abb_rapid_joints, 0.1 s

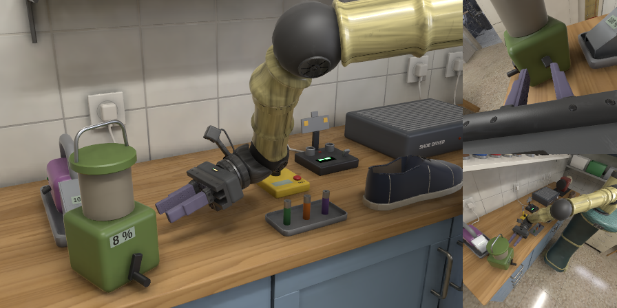R joints 26 94 -41 88 -32 -99 -141, 551 -363 77, 96 10 -26, 8 -99 -8, 34. Torso joints 875. Camera 782 347 460, -42 -84 -36, -89 45 -1
MoveAbsJ [25.6,93.5,-41.0,88.4,-32.0,-98.6,-141.4], vmax, fine, tool0;
g_MoveTo 34.1;
Set_torso [875.2];

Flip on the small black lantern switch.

MoveAbsJ [30.7,97.2,-45.3,75.1,-38.7,-101.9,-140.9], vmax, fine, tool0;
Set_torso [871.2];
